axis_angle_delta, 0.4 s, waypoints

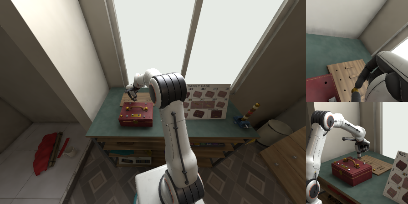R 759 98 94, 3 1 -100, 93 36 3, 2, tips 24 50 155, 26 81 157, 9 63 89, -15 60 80, -31 59 72. Base. Camera 22 131 709, 70 -22 -68, -30 -95 0

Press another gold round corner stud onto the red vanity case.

position: -4.4 5.6 2.8; rotation: -0.16 0.52 0.84 1.3; gripper: 0.0; thumb: 0.1 0.5 -0.2; index: 0.1 -0.5 -0.2; middle: 0.0 0.0 0.0; ring: 0.0 0.0 0.0; little: 0.1 -0.1 0.1
base: 0.0 0.0 0.0
